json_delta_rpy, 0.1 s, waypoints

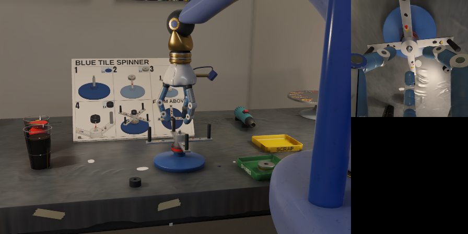R 426 373 140, 0 0 -100, -91 41 -1, 47, tips 0 -31 147, 27 16 147, -27 16 147. Base. Camera -597 384 395, 97 0 -24, 0 -100 1

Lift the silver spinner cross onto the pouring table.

{"arm": {"position": {"x": 0.8, "y": 0.4, "z": -1.5}, "rotation": {"roll": -0.2, "pitch": -0.1, "yaw": 0.5}, "thumb": {"thumb_x": 0.0, "thumb_y": 0.7, "thumb_z": -0.1}, "index": {"index_x": 0.0, "index_y": -0.5, "index_z": -0.1}, "middle": {"middle_x": -0.1, "middle_y": 0.0, "middle_z": -0.1}}, "base": {"forward": 0.1, "left": -0.1, "turn_left": 0.0}}
